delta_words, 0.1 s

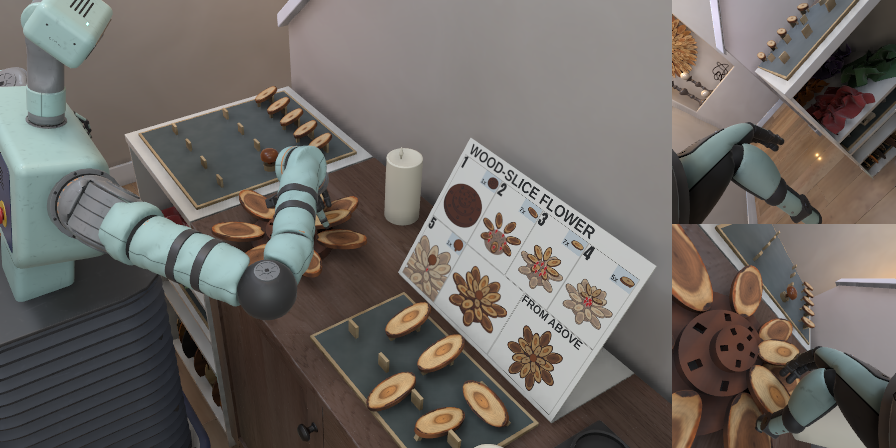R -35 922 1202, 32 95 -1, -7 4 100, 54, tips 13 6 105, 18 72 105, 3 73 106. L -692 1007 1628, 0 100 0, -85 0 -52, 81, tips 13 10 103, 18 -89 104, 3 -90 105. Base. Camera 1816, -1 62 78, 100 1 0

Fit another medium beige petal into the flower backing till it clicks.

R left 15 up 5 near 16 tipnear 6 cw 2 tipleft 2 open 1t500500500i500501500m500501500 L right 0 tipaway 0t500500500 B500500500
